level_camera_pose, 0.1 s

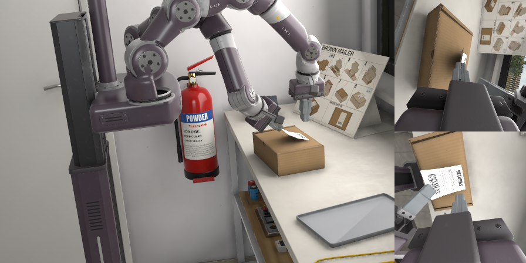R 281 517 1690, -5 97 22, 98 1 22, 0. L 196 544 1705, 49 62 61, 69 -71 16, 0. Base. Camera 676, -3 30 95, 100 10 0
R570629673495597522598501522000 L549636676549562561569429516000 B500500500

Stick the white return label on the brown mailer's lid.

R570632674494597522598501521000 L548638676550561561568429516000
